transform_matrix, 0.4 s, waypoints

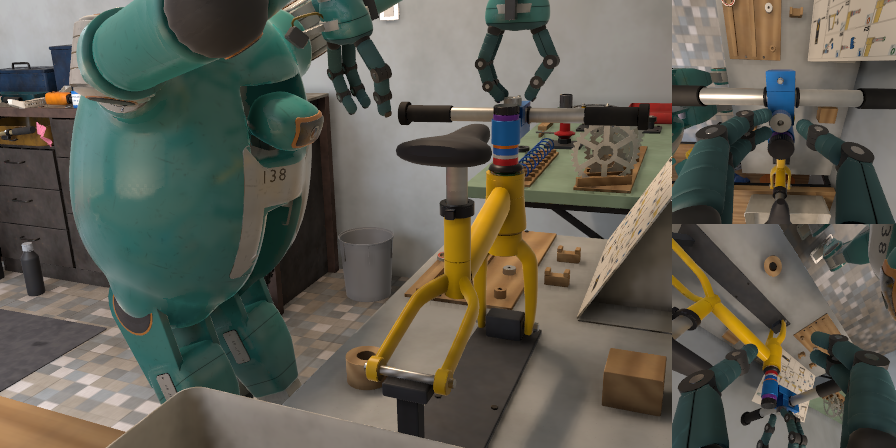R 319 -49 391, 16 22 -96, -81 59 0, 58, tips 0 -38 145, 12 37 147, -12 37 147. L 472 126 385, 0 -1 -100, 100 1 0, 26, tips 0 22 145, 12 -21 146, -12 -21 147. Base. Camera 743 -920 522, -47 83 -30, 88 47 -6
right matrix: -0.563 -0.811 0.160 0.319 -0.781 0.586 0.217 -0.049 -0.270 -0.002 -0.963 0.391; gripper: 0.058; thumb: 0.000 -0.038 0.145; index: 0.012 0.037 0.147; middle: -0.012 0.037 0.147
left matrix: -0.006 1.000 -0.003 0.472 1.000 0.006 -0.006 0.126 -0.006 -0.003 -1.000 0.385; gripper: 0.026; thumb: 0.000 0.022 0.145; index: 0.012 -0.021 0.146; middle: -0.012 -0.021 0.147
base: 0.000 0.000 0.000

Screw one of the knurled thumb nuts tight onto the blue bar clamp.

right matrix: -0.565 -0.810 0.157 0.318 -0.781 0.587 0.216 -0.050 -0.267 0.000 -0.964 0.391; thumb: 0.000 -0.037 0.145
left matrix: -0.785 0.620 -0.008 0.471 0.620 0.785 -0.006 0.128 0.003 -0.010 -1.000 0.385
base: 0.000 -0.001 0.000
